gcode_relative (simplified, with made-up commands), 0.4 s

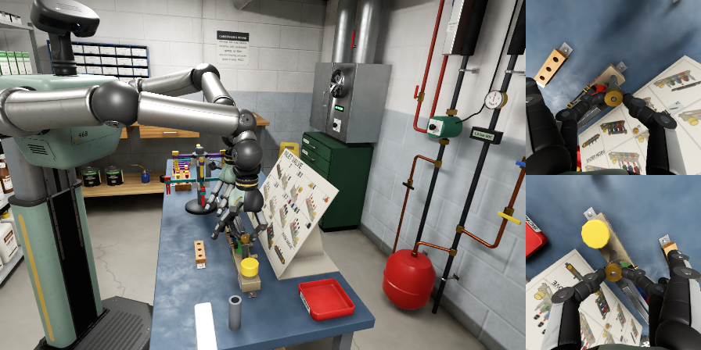R 688 -124 120, 1 0 -100, -100 -1 -1, 19, tips 0 -19 144, 23 83 143, 0 18 146, -23 78 145. L 590 57 121, 0 1 -100, 34 94 0, 24, tips 0 22 145, 23 -103 129, 0 -19 146, -23 -99 132. Base. Camera 881 -814 564, -20 92 -35, 97 23 5

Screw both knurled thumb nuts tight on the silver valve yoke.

T1 G91 G1 X0.0 Y0.0 Z0.0 A0.0 B0.0 C0.0 S4.1
T2 G91 G1 X0.0 Y0.1 Z-0.3 A-0.1 B0.2 C-44.0 S5.9
T2 M100 (thumb) 0.0 -13.7 -5.9
T2 M100 (index) 0.0 8.3 7.0
T2 M100 (middle) 0.0 18.0 -8.4
T2 M100 (ring) 0.0 9.9 8.5
